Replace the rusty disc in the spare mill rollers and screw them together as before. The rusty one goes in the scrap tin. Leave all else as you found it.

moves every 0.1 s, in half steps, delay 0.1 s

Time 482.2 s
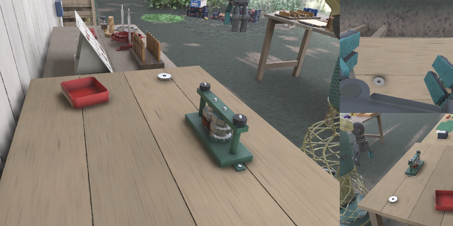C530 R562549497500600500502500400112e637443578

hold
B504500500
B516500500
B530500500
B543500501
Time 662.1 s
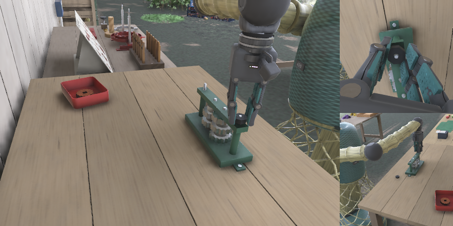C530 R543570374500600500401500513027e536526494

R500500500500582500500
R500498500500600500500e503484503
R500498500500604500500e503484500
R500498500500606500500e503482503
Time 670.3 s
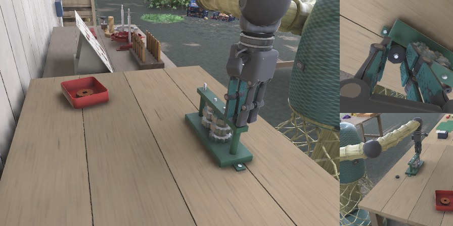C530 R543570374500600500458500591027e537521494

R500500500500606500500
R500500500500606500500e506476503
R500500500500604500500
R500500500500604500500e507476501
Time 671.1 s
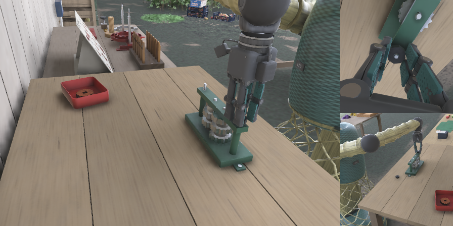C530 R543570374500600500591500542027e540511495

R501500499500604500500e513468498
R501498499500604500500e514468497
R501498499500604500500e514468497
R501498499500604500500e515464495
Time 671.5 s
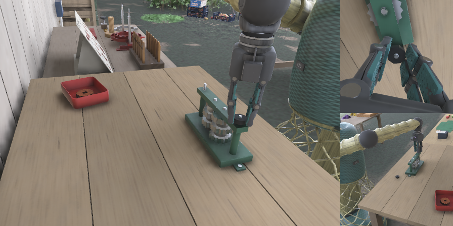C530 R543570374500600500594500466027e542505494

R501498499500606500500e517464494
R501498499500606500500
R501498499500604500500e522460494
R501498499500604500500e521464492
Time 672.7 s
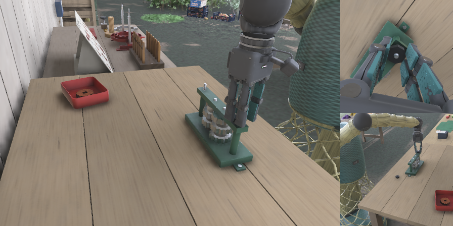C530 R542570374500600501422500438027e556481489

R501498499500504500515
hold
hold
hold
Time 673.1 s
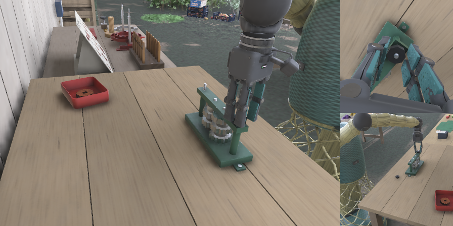C530 R543570374500600501421500439040e557481489

R500496503500496500507
R500472508500472500500
R499452521500446500500e484502534
R497462558500424500500e467508570
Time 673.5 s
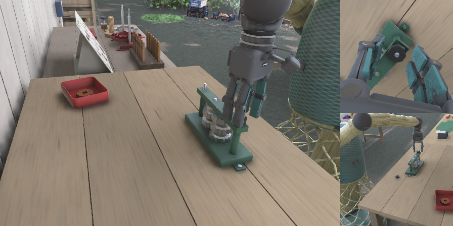C530 R543569374500600501423500437049e556481490

R494486594500410500500e453514602
R495498611500402500500e451520616
R498500613501400499500e454526619
R499502612501402499500e460532616
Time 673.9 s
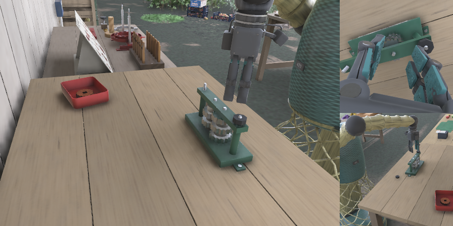C530 R542563391499600500481499402049e548483510

R496502612501402499500e465536616
R496500615503402500500e472540614
R498500613503400500500e478544614
R498504613503400500500e482546612
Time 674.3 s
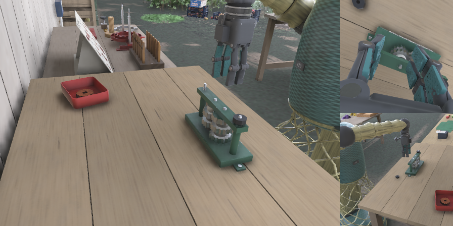C530 R542563415499600499552500414049e541490536

R496512609503402500500e488548609
R496536598503402500500e487562595
R498564581503402500500e485574577
R499590548501400499500e480582544
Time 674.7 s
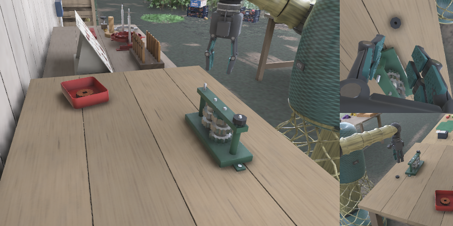C530 R541566438499600499596501472049e538502559

R501602520503404500500e476584516
R502592504503420500500e480570498
R501568501503440500500e486554498
R503536500500466500500e493528499
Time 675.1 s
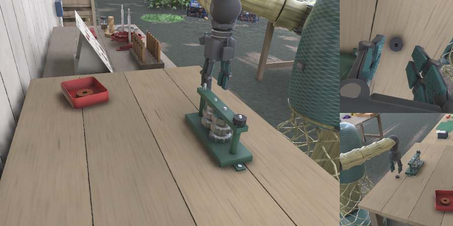C530 R541586445500600500592500539049e533519565

hold
hold
hold
R500518500500500500500
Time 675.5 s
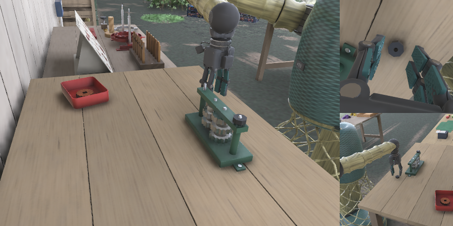C530 R541590445500600500585500553049e533522565

R500536500500498500494
R500538500e496522496
R500528500e497518494
R501516499e497514497
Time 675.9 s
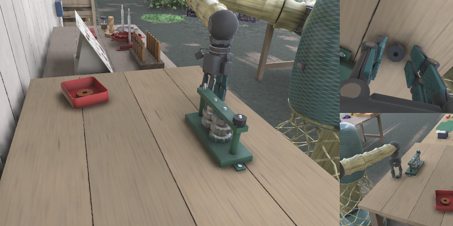C530 R541595445500600500585500553043e532525565

Re499506499
hold
R500500500500500500460
R500500500500500500460
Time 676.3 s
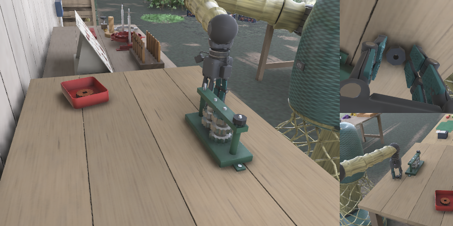C530 R541598445500600500585500553043e532527565

R500500500500500500460
hold
hold
hold
R500468500500488500500
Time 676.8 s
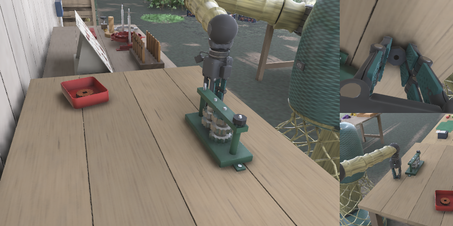C530 R541598445500600500585500553026e532527565

R500436500500470500500e506478503
R500414500500440500500e503492506
R500410500501414501500e501494501
R496410493503402500500e501484490
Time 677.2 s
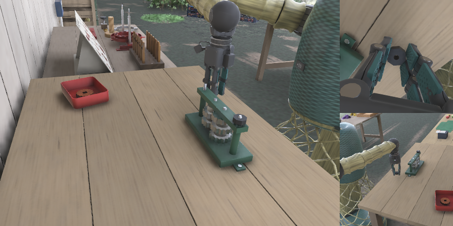C530 R541587445500600500569500572026e532524566

R494412483503398500500e499482480
R485426464500400500500e496486463
R476446444500402500500e490500441
R470466430500402500500e487512427
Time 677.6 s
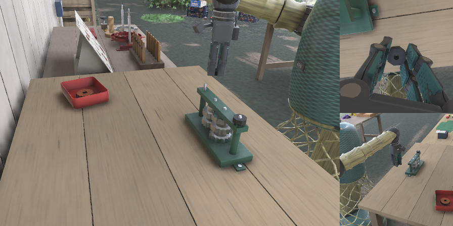C530 R539568441500600500502500600026e532521561

R465484420500402500500e488514420
R465498420500404500500e489520418
R470508430500414503500e491526431
R476514444499428501500e494522445
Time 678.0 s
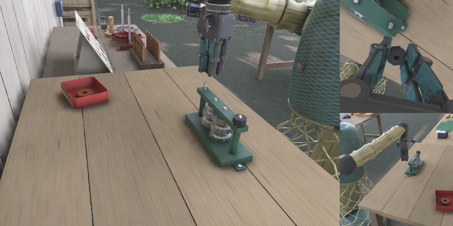C530 R532563425501600501435500576026e529524545

R485510469499456501500e498512470
hold
R500500500
hold
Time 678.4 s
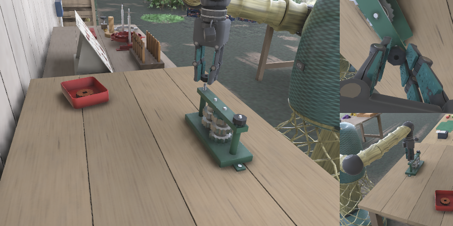C530 R529565418500600500413500549026e529527537

hold
R499506499
R499512499
R500514497
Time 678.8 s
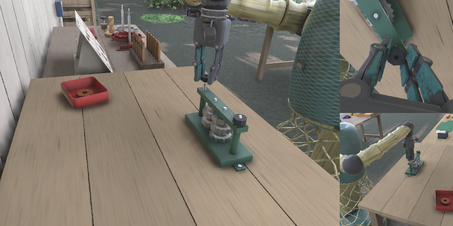C530 R529565418500600500413500549026e529527537

R501512499
R500508500
hold
hold
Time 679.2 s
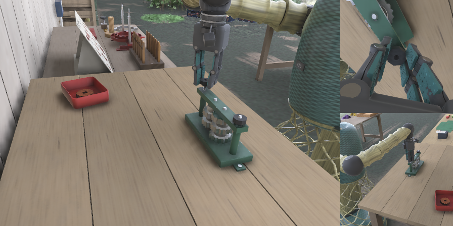C530 R528568417500600500413500549026e528528537

hold
R501506499
R500514500
R500514500
R501508501500506500500e499510501
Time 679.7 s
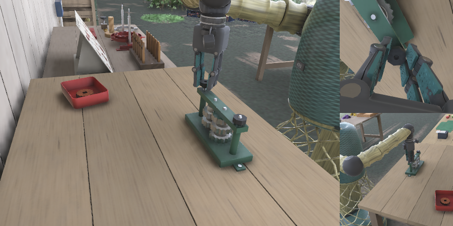C530 R528570417500600500413500549026e528528537

R500504500500544500500e500500500
R500504500500584500500e501490501
R500504500500602500500e503482503
R500504500500604500500e503482503
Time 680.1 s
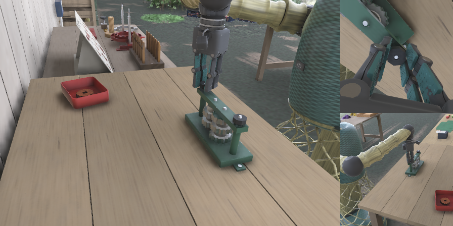C530 R528571418500600500433500574026e528528537

R500504500500606500500e504478501
R500504500500606500500e504478501
R500504500500606500500e504478501
R500504500500606500500e504478501
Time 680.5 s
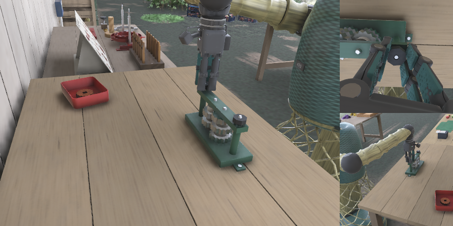C530 R528571418500600500504500600026e529523538

R500504500500606500500e506476503
R500504500500606500500e507472501
R500504500500606500500e507474501
R500504500500606500500e507474501
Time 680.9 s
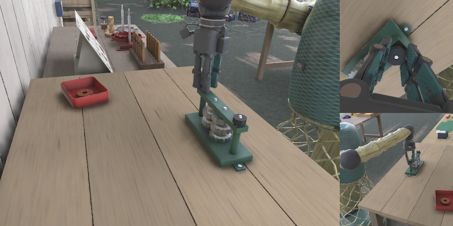C530 R528571418500600500567500575026e531518538

R500504500500606500500e507472501
R500504500500606500500e508470500
R500504500500606500500e508472500
R500502500500606500500e510468498
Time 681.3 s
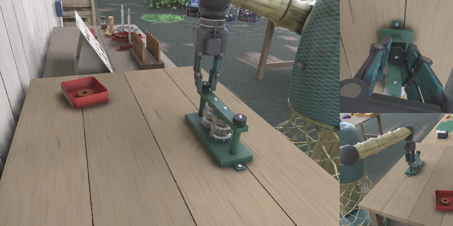C530 R528571418500600500600500496026e532511538

R501502499500606500500e511466500
R501502499500606500500e513464498
R501502499500604500500e514464497
R501502499500604500500e515462495
